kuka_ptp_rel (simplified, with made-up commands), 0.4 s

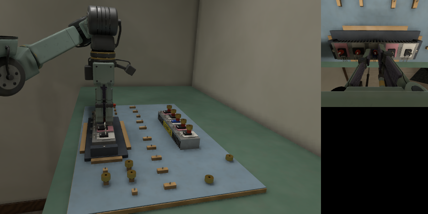R joints -30 110 69 133 61 91 -85, 455 -215 78, -1 0 -100, -37 -93 0, 18. Torso joints 570. Base. Camera 214 -783 292, 58 76 -29, 80 -60 5

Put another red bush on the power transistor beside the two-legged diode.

PTP_REL {A1 -0.11, A2 0.38, A3 -0.96, A4 -0.53, A5 -0.91, A6 0.58, A7 0.23}
